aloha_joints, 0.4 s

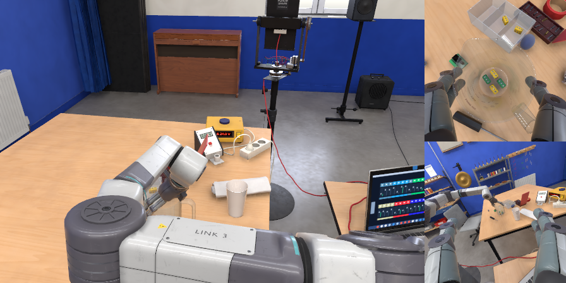R joints 39 39 -20 120 -72 57 -116, 467 -32 395, 12 99 -12, 95 -14 -27, 126, tips 0 -75 146, 12 74 147, -12 74 147. L joints 62 95 -62 96 -119 60 -26, 526 664 126, 36 43 -83, 77 -64 0, 109, tips 0 63 146, 12 -65 147, -12 -62 147. Torso joints 196. Camera -198 423 740, 87 11 -47, 13 -99 0
[1.081, 1.654, -1.083, 1.680, -2.079, 1.053, -0.456, 0.86, 0.000, 0.063, 0.146, 0.012, -0.065, 0.147, -0.012, -0.062, 0.147, 0.674, 0.681, -0.347, 2.091, -1.250, 0.994, -2.033, 1.00, 0.000, -0.075, 0.146, 0.012, 0.074, 0.147, -0.012, 0.074, 0.147, 0.196]

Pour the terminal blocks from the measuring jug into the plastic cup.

[1.091, 1.665, -1.065, 1.695, -2.066, 1.079, -0.467, 0.75, 0.000, 0.028, 0.146, 0.012, -0.037, 0.149, -0.012, -0.032, 0.148, 0.673, 0.681, -0.346, 2.092, -1.250, 0.994, -2.033, 1.00, 0.000, -0.075, 0.146, 0.012, 0.074, 0.147, -0.012, 0.074, 0.147, 0.196]
